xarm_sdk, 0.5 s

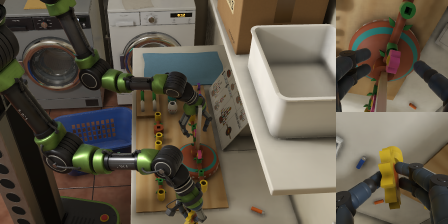R 653 -298 172, 9 13 -99, -82 58 0, 11, tips 0 -15 146, 12 11 147, -12 14 146. L 615 121 137, 9 -12 -99, 90 44 3, 56, tips 0 38 145, 12 -36 147, -12 -36 146. Base. Camera 707 -1022 1233, -13 74 -66, 99 17 0
right.set_servo_cartesian([652.9, -297.6, 171.6, -179.8, 9.2, -125.2])
right.set_gripper_position(75)
right.move_thumb(0.0, -15.4, 145.8)
right.move_index(11.5, 11.5, 146.6)
right.move_middle(-11.5, 14.2, 145.7)
left.set_servo_cartesian([614.7, 120.6, 137.0, 178.5, 8.5, 115.8])
left.set_gripper_position(380)
left.move_thumb(0.0, 37.8, 145.0)
left.move_index(11.5, -35.7, 146.8)
left.move_middle(-11.5, -35.7, 146.2)
base.move(0.0, 0.0, 0.0)

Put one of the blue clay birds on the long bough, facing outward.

right.set_servo_cartesian([652.7, -297.6, 172.2, -179.8, 9.2, -125.2])
right.set_gripper_position(0)
right.move_thumb(0.0, 6.1, 136.0)
right.move_index(11.5, -1.9, 141.3)
right.move_middle(-11.5, -4.3, 137.4)
left.set_servo_cartesian([619.2, 138.5, 171.5, 187.4, 15.3, 135.5])
left.set_gripper_position(403)
left.move_thumb(0.0, 39.1, 145.0)
left.move_index(11.5, -38.1, 146.7)
left.move_middle(-11.5, -37.4, 146.1)
